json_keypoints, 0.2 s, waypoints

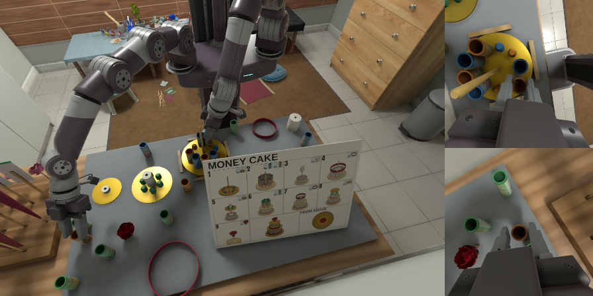R 618 -594 84, 53 -19 -82, -34 -94 0, 38. L 354 -144 107, -12 -28 -95, -92 38 0, 26. Base. Camera 885 -193 725, -58 11 -81, 22 97 -3
{"right": {"points": [554.0, -570.6, 182.8, 627.7, -566.5, 83.9, 608.2, -620.8, 83.9]}, "left": {"points": [368.6, -110.2, 220.8, 332.9, -135.6, 106.7, 375.0, -153.1, 106.6]}, "base": [0.0, 0.0, 0.000]}

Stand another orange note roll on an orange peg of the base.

{"right": {"points": [553.8, -570.4, 178.2, 627.0, -567.5, 79.3, 608.3, -618.9, 79.1]}, "left": {"points": [367.5, -109.4, 206.8, 332.9, -135.3, 92.8, 373.6, -152.1, 92.7]}, "base": [0.2, 0.2, -0.001]}
